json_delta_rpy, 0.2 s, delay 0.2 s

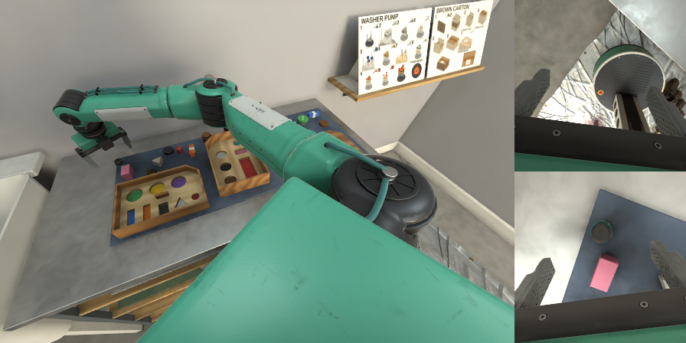R 792 -104 96, 26 1 -96, 4 -100 0, 110. L 447 306 345, 0 0 -100, 0 -100 0, 110. Base. Head -50 50. Camera 92 -68 571, 42 -48 -77, -76 -64 -1

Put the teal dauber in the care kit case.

{"right": {"position": {"x": -0.1, "y": -0.3, "z": -0.1}}}
